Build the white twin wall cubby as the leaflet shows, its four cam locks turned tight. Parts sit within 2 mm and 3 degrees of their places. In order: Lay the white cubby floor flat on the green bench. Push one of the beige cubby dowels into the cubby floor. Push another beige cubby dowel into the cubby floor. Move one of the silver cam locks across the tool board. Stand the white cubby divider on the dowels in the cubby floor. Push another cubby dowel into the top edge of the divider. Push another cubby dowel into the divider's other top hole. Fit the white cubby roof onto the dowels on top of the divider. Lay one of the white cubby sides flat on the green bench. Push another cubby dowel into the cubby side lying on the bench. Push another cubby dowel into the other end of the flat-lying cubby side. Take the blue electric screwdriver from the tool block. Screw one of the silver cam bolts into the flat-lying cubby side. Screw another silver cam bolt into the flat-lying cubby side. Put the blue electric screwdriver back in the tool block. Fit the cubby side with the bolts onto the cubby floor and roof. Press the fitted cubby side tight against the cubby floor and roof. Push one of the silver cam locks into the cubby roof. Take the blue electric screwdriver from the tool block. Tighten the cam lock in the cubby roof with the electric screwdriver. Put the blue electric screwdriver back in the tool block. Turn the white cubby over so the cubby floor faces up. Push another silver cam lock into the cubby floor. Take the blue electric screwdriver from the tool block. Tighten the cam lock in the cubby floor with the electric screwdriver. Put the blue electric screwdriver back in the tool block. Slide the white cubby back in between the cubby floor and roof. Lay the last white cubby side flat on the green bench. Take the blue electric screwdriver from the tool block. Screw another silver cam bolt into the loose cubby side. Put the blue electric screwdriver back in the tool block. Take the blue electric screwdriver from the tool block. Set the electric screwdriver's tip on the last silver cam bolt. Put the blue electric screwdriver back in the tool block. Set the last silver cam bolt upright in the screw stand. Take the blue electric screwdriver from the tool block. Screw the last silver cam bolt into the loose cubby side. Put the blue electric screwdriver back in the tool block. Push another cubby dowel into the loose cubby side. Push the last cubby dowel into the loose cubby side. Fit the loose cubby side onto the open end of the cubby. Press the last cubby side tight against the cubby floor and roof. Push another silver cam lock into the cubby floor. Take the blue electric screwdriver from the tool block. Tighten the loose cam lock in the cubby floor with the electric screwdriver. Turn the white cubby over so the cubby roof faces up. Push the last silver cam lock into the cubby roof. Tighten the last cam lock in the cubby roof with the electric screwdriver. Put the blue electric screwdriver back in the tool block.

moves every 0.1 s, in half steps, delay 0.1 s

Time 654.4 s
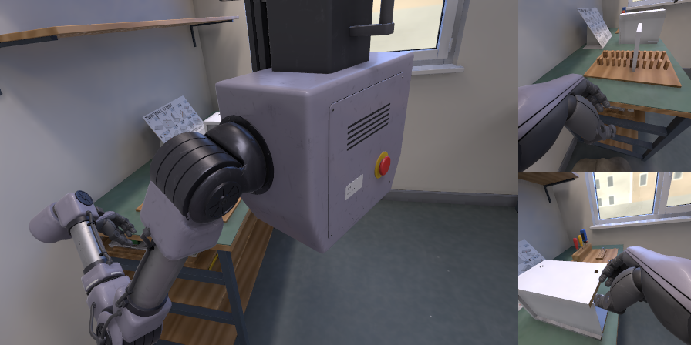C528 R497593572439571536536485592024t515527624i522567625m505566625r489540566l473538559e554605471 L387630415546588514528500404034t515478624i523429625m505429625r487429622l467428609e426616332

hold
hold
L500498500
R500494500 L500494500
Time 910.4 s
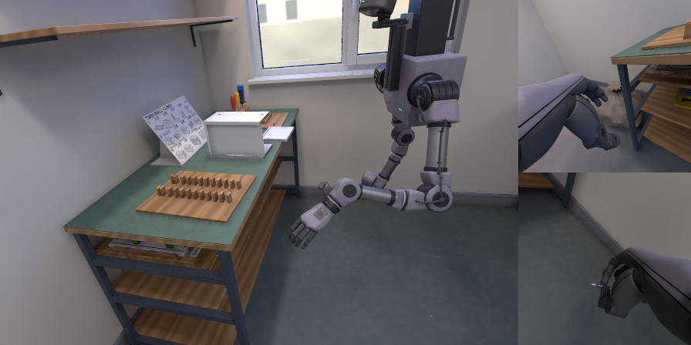C528 R638770638502600491509509599000t515539608i521553609m505545563r488543555l472540551e673650605 L516664443458590514572524565065t515494624i524413625m505413625r486414622l464413609e633646456

R500458500e500458500 L500456500e500458500
R500458500e500458500 L500458500e500458500
R500458500e500458500 L500458500e500458500
R500458500e500458500 L500458500e500458500
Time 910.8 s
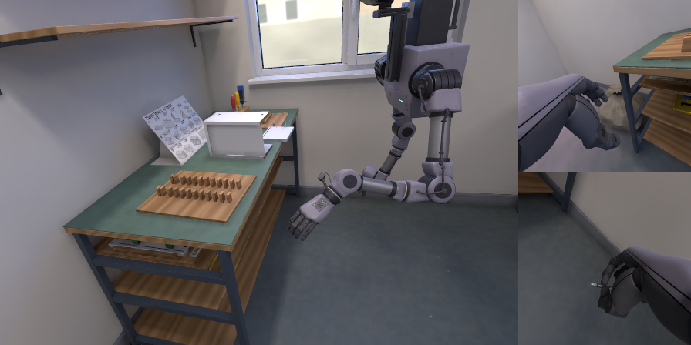C528 R638761638502600491509509599000t515539608i521553609m505545563r488543555l472540551e673641605 L516654443458590514572524565065t515494624i524413625m505413625r486414622l464413609e633637456

R500458500e500458500 L500458500e500458500
R500458500e498458499 L500458500e500456500
R500460500e496458500 L500460500e500458500
R500464500e491460501 L500464500e501458503
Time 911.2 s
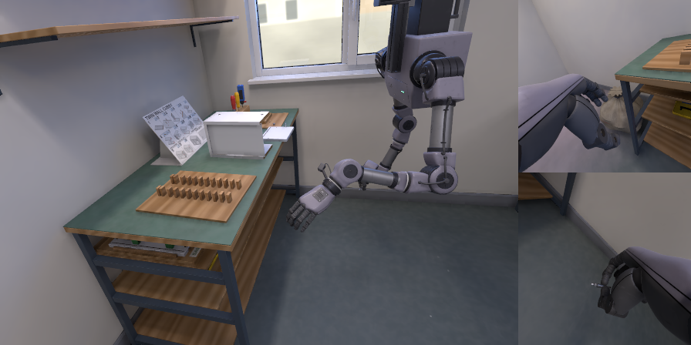C528 R638752638502600491509509599000t515539608i521553609m505545563r488543555l472540551e673632605 L516646443458590514572524565065t515494624i524413625m505413625r486414622l464413609e633628456

R500470500e487462501 L500470500e503460503
R500476500e491472501 L500478500e501470503
R500482500e498482499 L500482500e500482500
R500490500e503492499 L500488500e500492500
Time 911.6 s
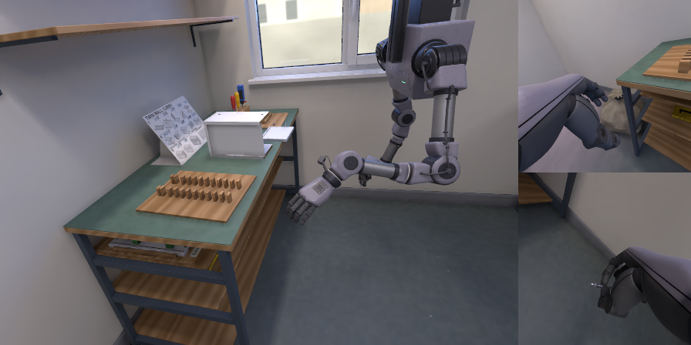C528 R638746638502600491509509599000t515539608i521553609m505545563r488543555l472540551e671625605 L516640443458590514572524565065t515494624i524413625m505413625r486414622l464413609e634622457

hold
R500498500 L500498500
hold
hold
hold
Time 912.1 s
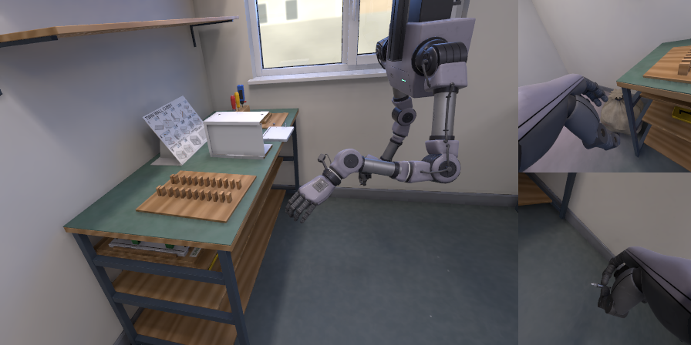C528 R638746638502600491509509599000t515539608i521553609m505545563r488543555l472540551e671625605 L516639443458590514572524565065t515494624i524413625m505413625r486414622l464413609e634621457

R500496500 L500494500
R500486500e500484500 L500484500e500484500
R500472500e497470501 L500472500e499470502
R500460500e500460500 L498460499e500460500
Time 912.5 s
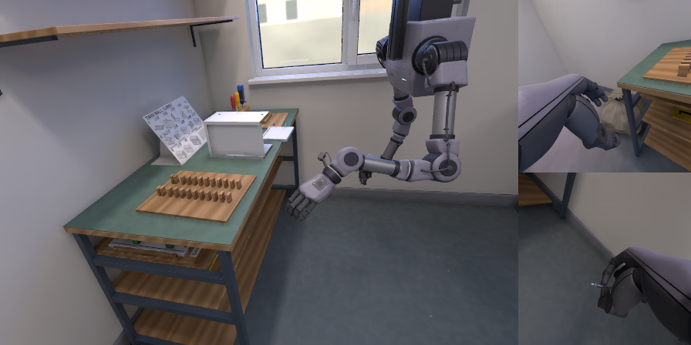C528 R638742638502600491509509599000t515539608i521553609m505545563r488543555l472540551e671622605 L516635443458590514572524565065t515494624i524413625m505413625r486414622l464413609e634618457

R500450500e510456498 L500452500e499458497
R500448500e512454498 L500448500e499456497
R500454500e504456500 L500454500e498458499
R498458499e500458500 L500458500e500458500
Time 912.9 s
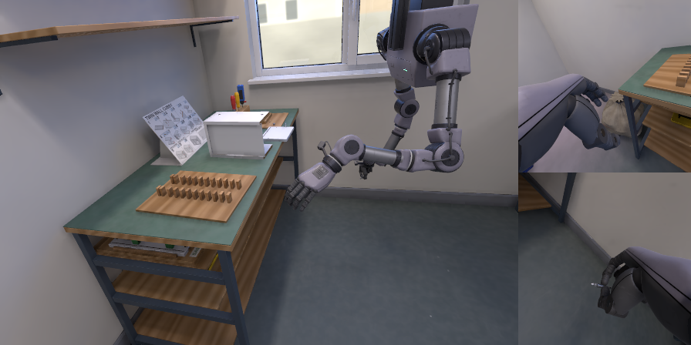C528 R638732638502600491509509599000t515539608i521553609m505545563r488543555l472540551e673612605 L516625443458590514572524565065t515494624i524413625m505413625r486414622l464413609e633609456

R500460500e500460500 L500460500e500460500
R500458500e500460500 L500460500e500460500
R500458500e500458500 L500458500e500458500
R500460500e498460499 L500460500e500458500
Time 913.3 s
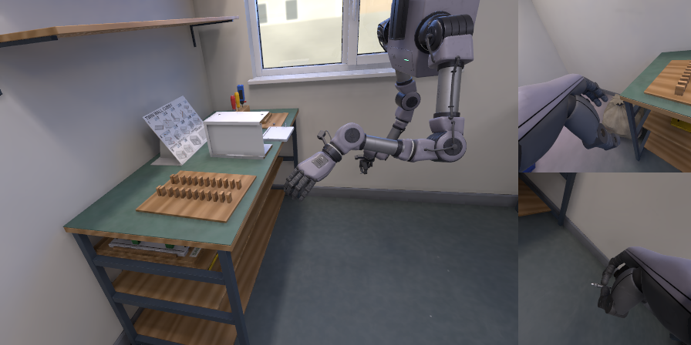C528 R638723638502600491509509599000t515539608i521553609m505545563r488543555l472540551e673603605 L516616443458590514572524565065t515494624i524413625m505413625r486414622l464413609e633600456

R500460500e497458501 L500458500e500458500
R500458500e498458499 L500460500e500458500
R499458502e500458500 L500458500e500458500
R500456500e502458501 L500456500e500458500
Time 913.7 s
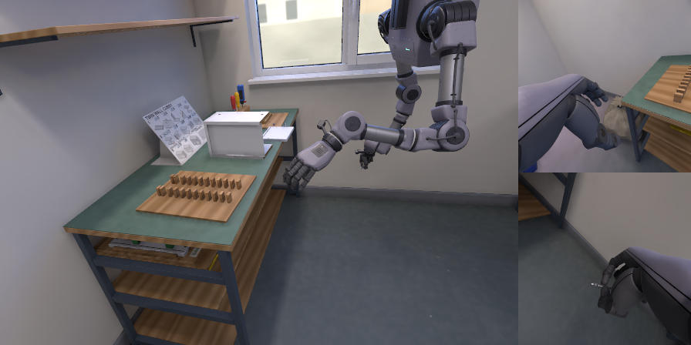C528 R638714638502600491509509599000t515539608i521553609m505545563r488543555l472540551e673594605 L516607443458590514572524565065t515494624i524413625m505413625r486414622l464413609e633591456

R500460500e497460501 L500460500e500458500
R500470500e487462501 L500470500e503460503
R500480500e484474502 L500482500e502470505
hold
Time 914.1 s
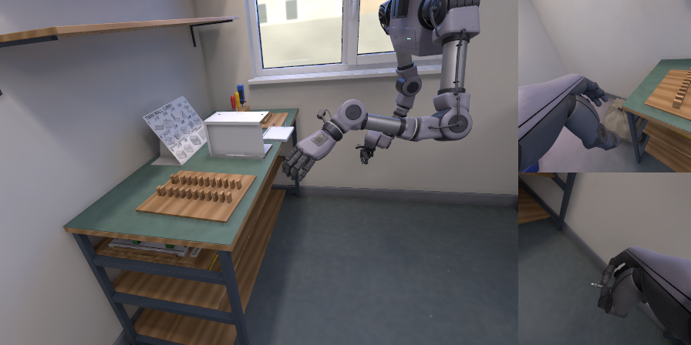C528 R638707638502600491509509599000t515539608i521553609m505545563r488543555l472540551e671587605 L516601443458590514572524565065t515494624i524413625m505413625r486414622l464413609e634583457

hold
R500500500
hold
hold
R500502500 L500500500
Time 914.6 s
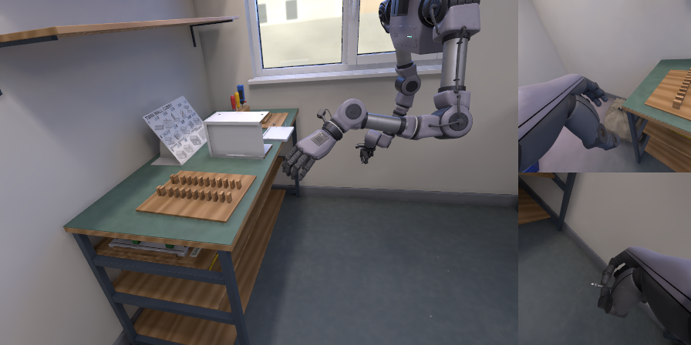C528 R638707638502600491509509599000t515539608i521553609m505545563r488543555l472540551e671587605 L516601443458590514572524565065t515494624i524413625m505413625r486414622l464413609e634583457

R500512500e503514499 L500512500e500514500
R500528500e504530500 L500528500e500532500
R500544500e498542499 L500544500e500542500
R502552501e487546501 L500550500e501544503
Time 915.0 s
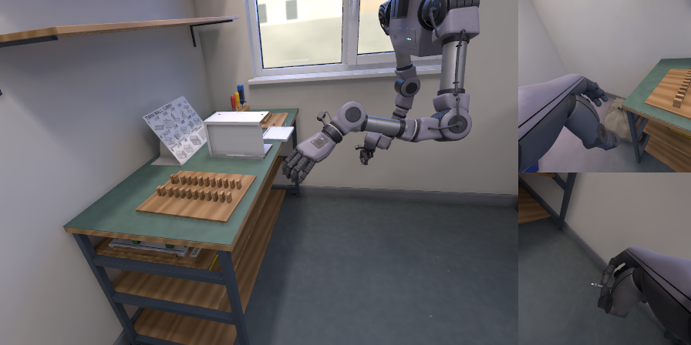C528 R638712638502600491509509599000t515539608i521553609m505545563r488543555l472540551e670592605 L516605443458590514572524565065t515494624i524413625m505413625r486414622l464413609e634588457

R498550499e491546501 L500548500e501544503
R500544500e498544499 L500544500e502544501
R503542499e500542500 L500542500e500542500
R503540499e503540499 L500540500e500542500
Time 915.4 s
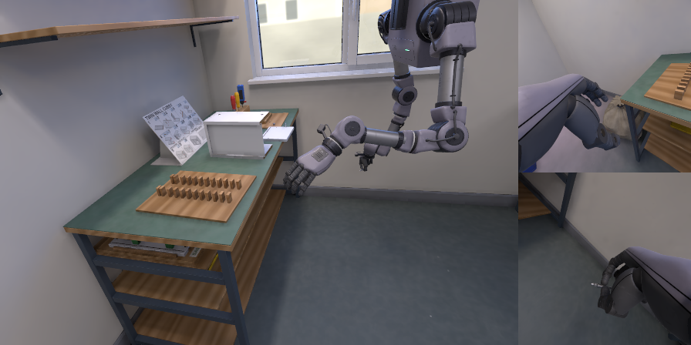C528 R638722638502600491509509599000t515539608i521553609m505545563r488543555l472540551e669602605 L516615443458590514572524565065t515494624i524413625m505413625r486414622l464413609e634598457

R499528502e516536498 L500528500e498540495
R500512500e519522497 L500512500e498524495
R501502498
hold
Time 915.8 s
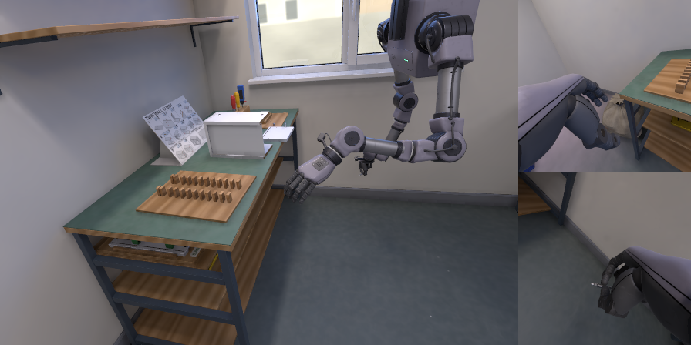C528 R638727638502600491509509599000t515539608i521553609m505545563r488543555l472540551e671607605 L516620443458590514572524565065t515494624i524413625m505413625r486414622l464413609e634603457

hold
hold
R484474507508488497500
R467448512517474496500
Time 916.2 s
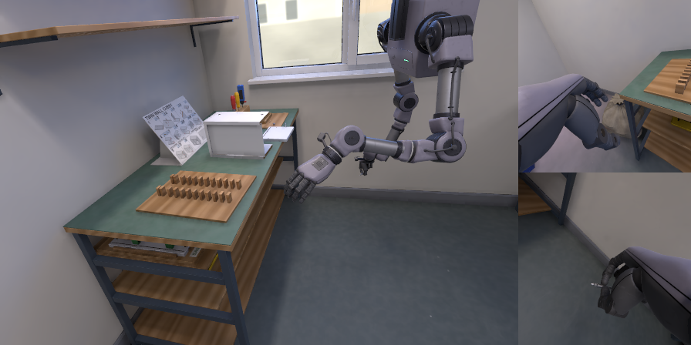C528 R638727638502600492508508599000t515539608i521553609m505545563r488543555l472540551e672606605 L516620443458590514572524565065t515494624i524413625m505413625r486414622l464413609e634603457

R459438516519470495500
R459438516519470495500
R457436515519470495500t500505499
R457438515519470495500
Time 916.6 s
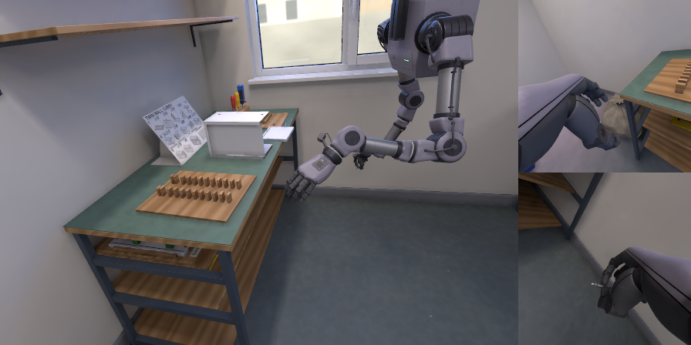C528 R629714642506600506487494599000t515539608i521553609m505545563r488543555l472540551e679603604 L516620443458590514572524565065t515494624i524413625m505413625r486414622l464413609e634603457

R457438515521468496500
R459438516521470496500
R461438516519470495500
R459438516519470495500
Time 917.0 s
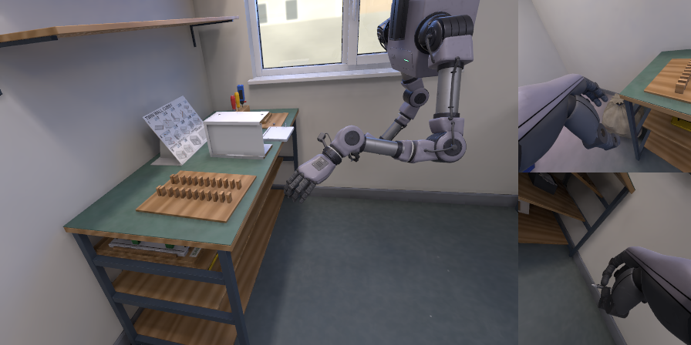C528 R620700645507597522465481592000t514539609i521551607m505545563r488543555l472540551e684601604 L516620443458590514572524565065t515494624i524413625m505413625r486414622l464413609e634603457

R459440516519470495500t503508495i500496499
R462442514519470495500
R462438514519468495500
R462440514519470495500
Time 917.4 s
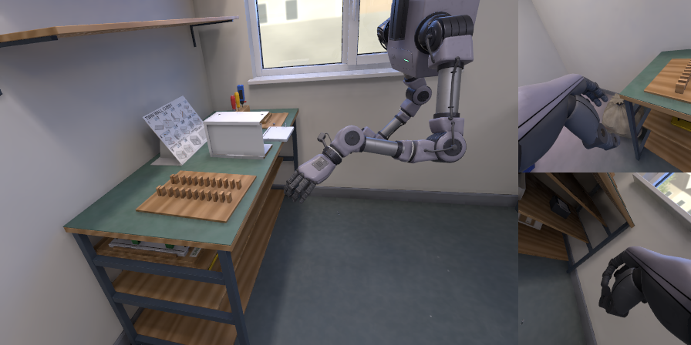C528 R611687649504593537444471578000t514541607i521550607m505545563r488543555l472540551e688599607 L516620443458590514572524565065t515494624i524413625m505413625r486414622l464413609e634603457

R461440516519470495500t502507497
R461440516519470495500
R468448515517474496500t502502499i500499500m500501498r500501499l500501498
R482474506t501501500i500500501m500500501r500500501l500499500
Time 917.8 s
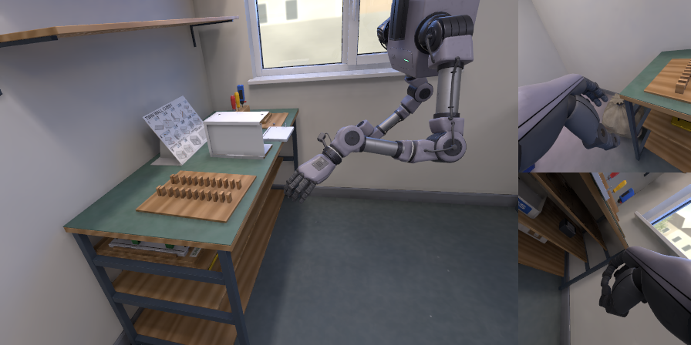C528 R603673653498586550428464559000t514542607i521550608m505545563r488543555l472540551e691597612 L516620443458590514572524565065t515494624i524413625m505413625r486414622l464413609e634603457

R496494500502496501500t501500500m500499503r500499503l500499502
Rm500499505r500498504l500498503
Rr500499503l500499503
R500500500t501502499m500500503r500499502
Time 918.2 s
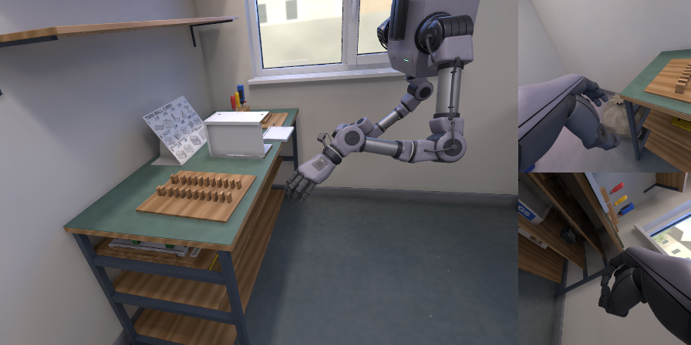C528 R601671653496585552425463555000t515540608i521551608m505544566r488542558l472539553e691597612 L516620443458590514572524565065t515494624i524413625m505413625r486414622l464413609e634603457

hold
Rr500500501l500500501
Rr500500501
R509508499497508501500t501501499m500500501r500500501 L515508500
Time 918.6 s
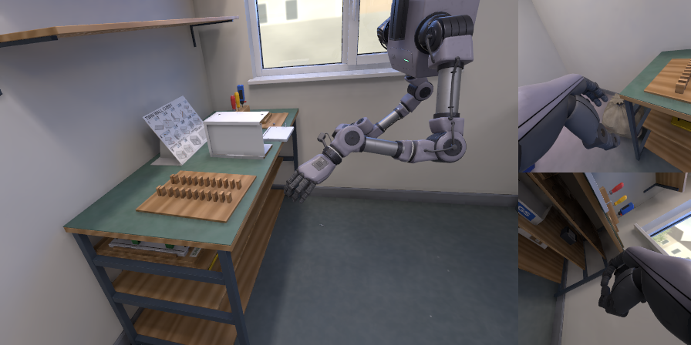C528 R601671653496585552425463555000t515540608i521551608m505544568r488541560l473539554e691597612 L516620443458590514572524565065t515494624i524413625m505413625r486414622l464413609e634603457

R523522497493520506500t501497500i500505501m500499503r500499503l500499502 L544524499
R535532493491530507500t501492500i501510501m500499505r500499505l500499504 L566538497
R541534491490534509500t501491500i501511501m500500505r500499505l500499504 L572542497
R536532491490534509500l500500503 L568540498
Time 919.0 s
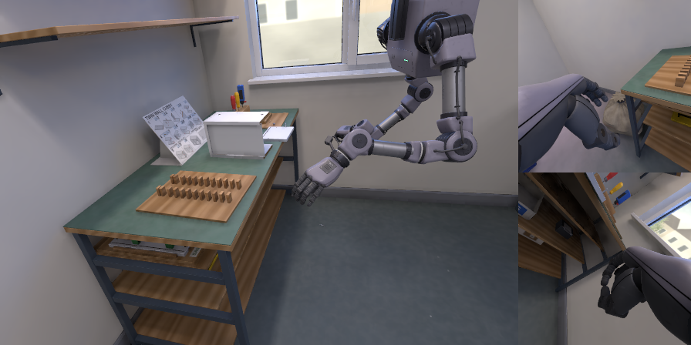C528 R607677652501588548437463568000t515536608i522557609m505543572r489540564l473538557e689598608 L526626442458590514572524565065t515494624i524413625m505413625r486414622l464413609e647601453

R535532493488534508500l500500502 L566538497
R538534492488536508500m500500501 L571542497
R540534493489534506500 L570540499
R537536494491534507500 L570540499
